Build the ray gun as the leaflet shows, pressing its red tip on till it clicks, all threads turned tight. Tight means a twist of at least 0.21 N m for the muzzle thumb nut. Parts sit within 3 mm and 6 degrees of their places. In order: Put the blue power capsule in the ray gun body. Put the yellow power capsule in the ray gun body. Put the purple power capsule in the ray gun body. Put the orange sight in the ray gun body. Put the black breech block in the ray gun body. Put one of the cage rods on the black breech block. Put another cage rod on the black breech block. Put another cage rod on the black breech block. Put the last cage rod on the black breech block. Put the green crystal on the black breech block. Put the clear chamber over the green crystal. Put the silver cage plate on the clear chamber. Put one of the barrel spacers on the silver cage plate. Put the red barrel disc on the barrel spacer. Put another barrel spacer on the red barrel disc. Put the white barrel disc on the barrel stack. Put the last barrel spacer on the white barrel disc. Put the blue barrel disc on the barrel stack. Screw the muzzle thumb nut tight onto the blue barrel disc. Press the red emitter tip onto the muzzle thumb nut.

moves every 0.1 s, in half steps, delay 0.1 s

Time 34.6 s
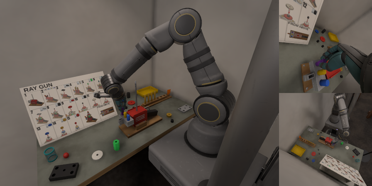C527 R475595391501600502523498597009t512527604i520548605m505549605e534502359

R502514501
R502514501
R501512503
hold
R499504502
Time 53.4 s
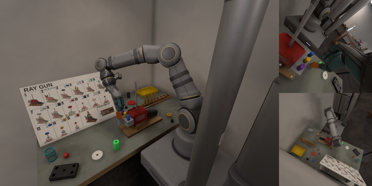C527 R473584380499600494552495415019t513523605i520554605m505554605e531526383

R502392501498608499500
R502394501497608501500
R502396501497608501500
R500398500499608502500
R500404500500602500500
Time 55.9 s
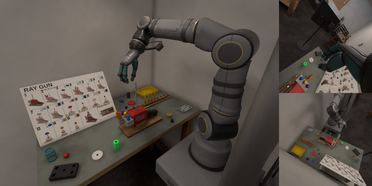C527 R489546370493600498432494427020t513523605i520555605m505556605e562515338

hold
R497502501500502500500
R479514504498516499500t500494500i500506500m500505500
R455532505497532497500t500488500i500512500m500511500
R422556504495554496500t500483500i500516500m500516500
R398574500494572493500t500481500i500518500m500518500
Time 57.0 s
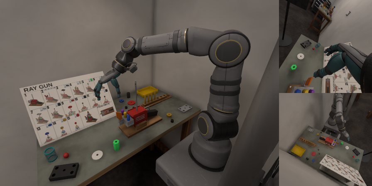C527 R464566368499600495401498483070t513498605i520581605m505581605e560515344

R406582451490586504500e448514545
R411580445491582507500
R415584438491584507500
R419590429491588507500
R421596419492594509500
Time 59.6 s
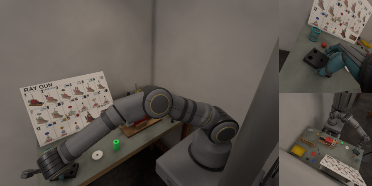C527 R425623328476597497486500599053t513505605i520570605m505570605e510550333

R502498501t500503500i500495500m500495500
Rt500501500i500499500m500499500
Rt500512500i499495500m500495499
Rt501523497i499491498m500491497
Rt501529495i498487498m500488496
hold
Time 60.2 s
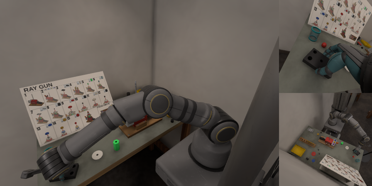C527 R425623328476597497486500599047t513507605i520567605m505567605e510550333

Rt502528495i499485498m499485497
hold
Rm499485496
R501492503
R501474503
R509448510500498500500
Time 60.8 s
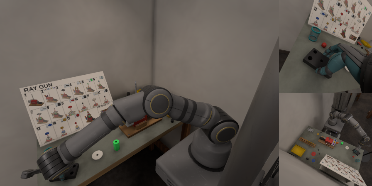C527 R425623328476597497486500599046t513508605i520566605m505566605e510550333

R531416530500494500500
R555392556500490500500
R577384579500486500500
R592384591500482500500
R597388598500480500500
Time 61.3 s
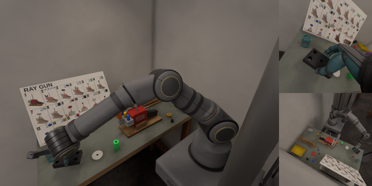C527 R431608335476597496481500598046t513508605i520566605m505566605e519536338

R601390599500480500500
R600392601501480498500
R600392601501480498500
R599392601501480498500
R599390601500480500500
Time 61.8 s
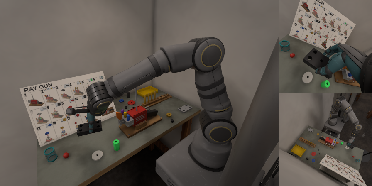C527 R451586354477597492468500595046t513508605i520566605m505566605e547518344

R599390601500482500500
R599390601500482500500
R599390599501480498500
R599390599501480498500
R599390601501478498500
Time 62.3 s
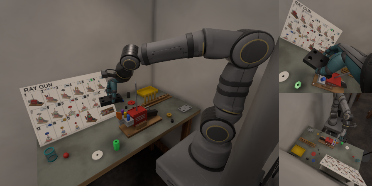C527 R470565374478597489456500590046t513508605i520566605m505566605e571515338

R599400601500478500500
R599422601500478500500
R592456591500482500500
R565500567501486498500
R538528538
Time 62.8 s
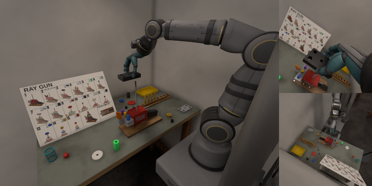C527 R490547393479597486443500582046t513508605i520566605m505566605e581516337

R515532517
hold
hold
hold
hold
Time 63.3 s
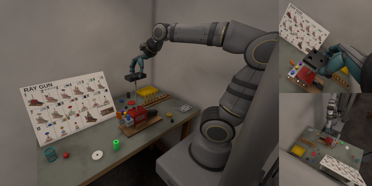C527 R495550398481597485440500580046t513508605i520566605m505566605e582517337

hold
Rt501528494m500487496
hold
R499500502
hold
hold
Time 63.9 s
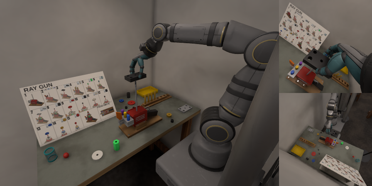C527 R494551398481597485440500580046t513507605i520566605m505566605e582517337

R499502502
R499506502499500502500
R499510502498502504500
R499512502
R499514502498502504500
R499514502
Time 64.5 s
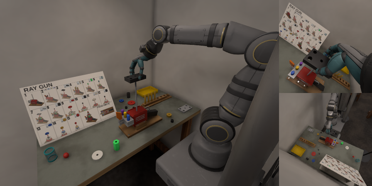C527 R494552398479597485441500581046t513507604i520566605m505566605e582517337

R499514502
R499512502
R499514502
R499514502
R501514503
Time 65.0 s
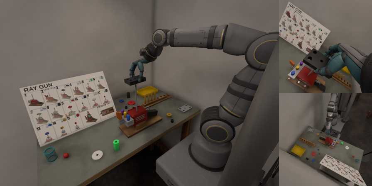C527 R494555398478596485441500581046t512507604i520566605m505566605e583517336

R501512503
R501514503
R499514502
R499514502
R499514502
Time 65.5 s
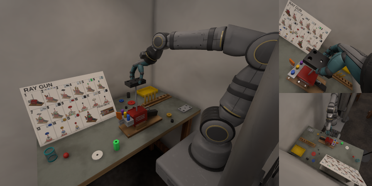C527 R494558398478596485441500581046t512507604i520566605m505566605e583517336

R499514502
R499514502
R499514502
R501514503
hold
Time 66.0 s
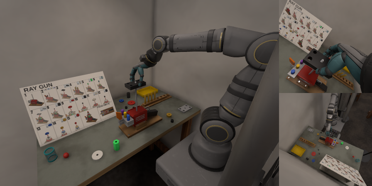C527 R494561398478596485441500581046t512507604i520566605m505566605e583517336

R499500502
hold
hold
Rt503529495i498486497m500487497
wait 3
R502498501
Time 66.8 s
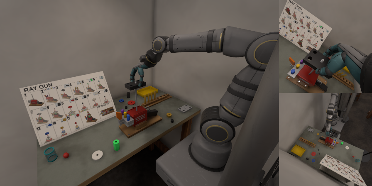C527 R494561398479596485441500581046t513507604i520566605m506566605e583517336

R504494502
R504492502
hold
R501498503
R499504502
R499508502
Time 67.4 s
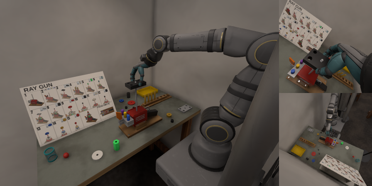C527 R494560398478596485441500581046t513507604i520566605m506566605e583517336

R499510502
R501510503
R501506503
hold
hold
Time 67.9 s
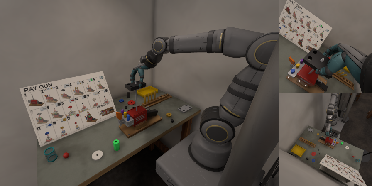C527 R494562398479596485441500581046t513507604i520566605m506566605e583517336

R499502502
R499522502
R499548502
R499582502500498500500
R499606502
R500622500501498498500
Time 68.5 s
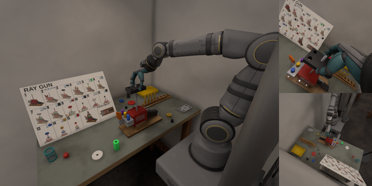C527 R494568398478596485441500581046t513507605i520566605m506566605e583517336

R500626500
R500612500
R502592501503500499500
R501558503
R501530503
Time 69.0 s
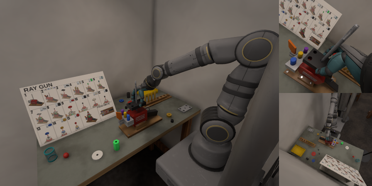C527 R494591398479597485440500580046t513507605i520566605m506566605e578515340

R501510503500500500500
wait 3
R500500500
hold
R500504500
R499508502
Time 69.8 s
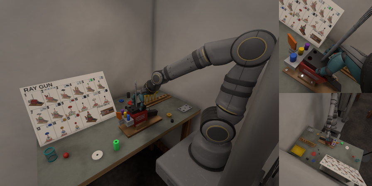C527 R494595398480597486440499580046t513507605i520566605m506566605e576515341

R499512502
R499512502
R500510500
R499500502
R499496502
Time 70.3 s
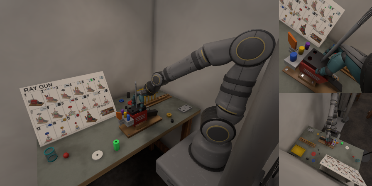C527 R494597398479597486440499580046t513507605i520566605m506566605e575515341

hold
hold
hold
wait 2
R502500501498498499500
R499502502
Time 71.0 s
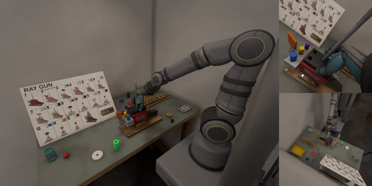C527 R494596398480597486440499580046t513507605i520566605m506566605e575515341

R499504502
R499506502500500500500
R499504502500502500500
R502504501500504500500
R502504501500502500500
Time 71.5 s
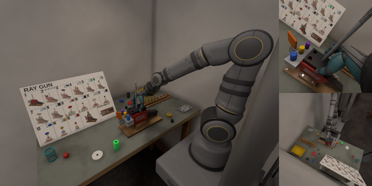C527 R494597398480597485440500580046t513507605i520566605m506566605e575515342

R503506499500500500500
R500506500500496500500
R500504500
hold
R500502500498500499500
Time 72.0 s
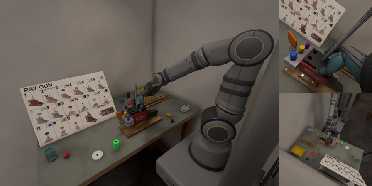C527 R494597398480597486440499580046t513507605i520566605m506566605e575515342

R500502500498502499500
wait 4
Rt500515499i500493499m499493499
Rt501500500i500499500m500499500
Rt500499500i500501500m500501500
R501500503t500499500i500502500m500502500
R501480503t500499500i500503500m500503500
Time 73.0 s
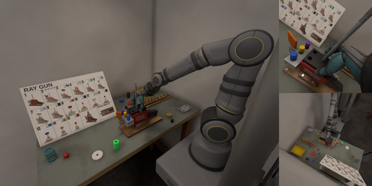C527 R494597398480597486440499580049t513505604i520566605m506566605e575515342

R503458512501502498500t500498500i500503500m500503500
R511440550504508495500t500496500i500507500m500508500
R522436596507514488500t500498500
R531446637510520482500t499500500m500505500
R537458659511524479500t500502500
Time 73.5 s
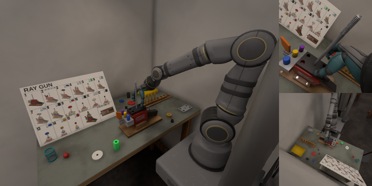C527 R496590403481597488443500582060t513501605i520573605m506574605e575515341

R541470670511526479500
R541486670511526479500
R538524657511522479500t500501500
R532562633510520482500
R522584592507514488500
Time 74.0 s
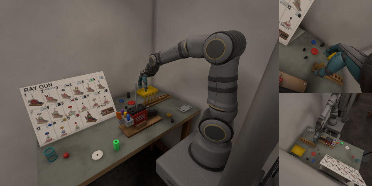C527 R503585435495600496457501590059t513503605i520575605m506575605e560516351

R513582551505508493500
R506556522
hold
R501510503
hold
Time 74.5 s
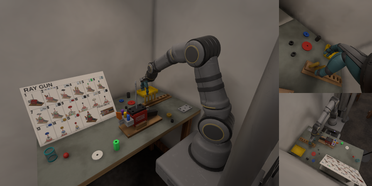C527 R506598447500600499463501593059t513503604i520575605m506575605e550520360

R500502500
hold
R500504500t500505500i500494500m500495500
R500510500
R500516500t500505500m500495500
R502520501t500505500i500495500m500495500
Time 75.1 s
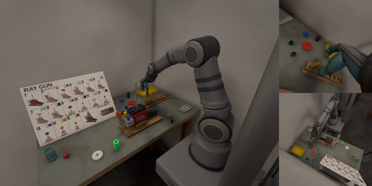C527 R506599447500600500462500593053t513506605i520571605m506572605e550520360

R502520501t500504500i500495500m500495500
R500520500t500504500i500495500m500495500
R500518500t500504500i500495500m500495500
R500516500t500504500i500495500m500495500
R500514500t499504500i500495500m500495500
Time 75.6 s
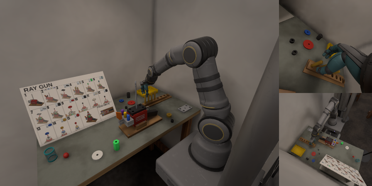C527 R506603447500600500463500593040t513512605i520564605m506565605e549520361

R500512500t499504500i500495500m500495500
R500512500t500504500i500495500m500495500
R500510500t500504500i500495500m500495500
R500508500t500505500i500495500m500495500
R502506501t500505500i500495500m500495500
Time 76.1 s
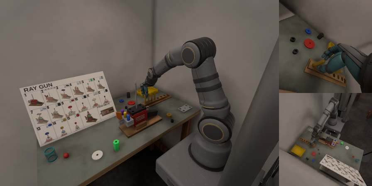C527 R506605447500600500462500593027t513517605i520556605m506557605e548521362

R502504501t500505500i500495500m500495500
Rt500505500i500495500m500495500
Rt500505500i500495500m500495500
Rt500505500i500495500m500495500
Rt500505500i500495500m500495500
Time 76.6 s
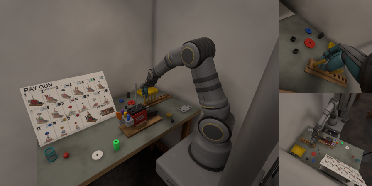C527 R506606447500600500462500593013t513524605i520549605m506550605e548521362

Rt500505500i500494500m500495500
Rt500501500
Rt500505499i499498499m500498499
Rt501510497i498497498m499497498
Rt501514495i498497497m499496497
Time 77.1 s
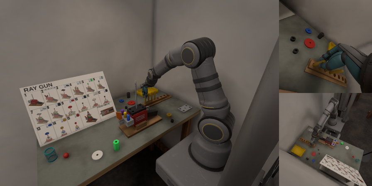C527 R506606447500600500463500593006t513526605i521544606m506546606e548521362

hold
Rt501512496i499493497m500494497
Ri499492498m500493497
hold
hold
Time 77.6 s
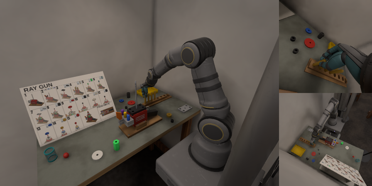C527 R506606447500600500463500593004t513529604i520545605m506546605e548521362

hold
hold
R501478498
R497452497500502500500
R473422486500504500500
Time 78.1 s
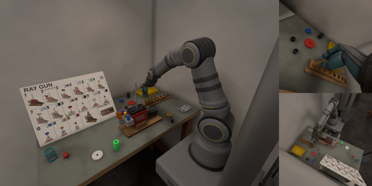C527 R507605447500600500463500593004t513529604i521544606m506546605e548521362

R444408472500506500500
R407410448500510500500
R387422424500516500500
R385432397500518500500
R399436375500522500500
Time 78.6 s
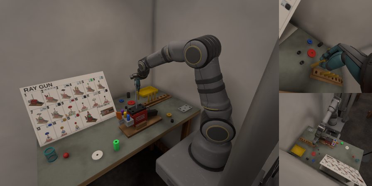C527 R492589438500600500468500595004t513529604i521544606m506546605e548519355

R430436357500522500500
R460436344500522500500
R494440339500520500500
R520448346499518502500
R531474376497514501500
